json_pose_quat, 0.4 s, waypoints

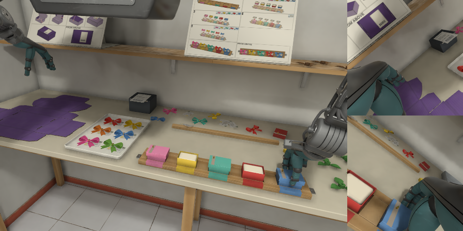R 151 -522 46, 0 -1 -100, 99 13 0, 47, tips 15 13 125, 24 75 126, 6 75 125, -10 43 55. L 145 475 248, 1 -1 -100, -100 2 -1, 96, tips 15 12 123, 21 -106 124, 4 -106 125, -13 -107 122. Base. Camera -491 -363 476, 85 32 -41, 37 -93 5
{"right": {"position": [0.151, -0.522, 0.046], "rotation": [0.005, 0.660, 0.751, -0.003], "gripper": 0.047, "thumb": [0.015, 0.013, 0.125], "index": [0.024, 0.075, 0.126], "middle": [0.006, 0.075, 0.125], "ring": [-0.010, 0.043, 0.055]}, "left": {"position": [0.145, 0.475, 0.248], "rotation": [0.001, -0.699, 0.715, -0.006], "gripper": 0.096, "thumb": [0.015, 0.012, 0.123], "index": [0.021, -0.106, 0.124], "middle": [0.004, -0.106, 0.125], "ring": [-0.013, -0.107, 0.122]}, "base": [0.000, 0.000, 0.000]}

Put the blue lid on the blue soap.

{"right": {"position": [0.150, -0.522, 0.044], "rotation": [0.004, 0.660, 0.751, -0.004], "gripper": 0.065, "thumb": [0.015, 0.007, 0.125], "index": [0.024, 0.086, 0.126], "middle": [0.006, 0.086, 0.125], "ring": [-0.010, 0.041, 0.061]}, "left": {"rotation": [0.000, -0.700, 0.715, -0.005]}, "base": [-0.001, 0.000, 0.000]}
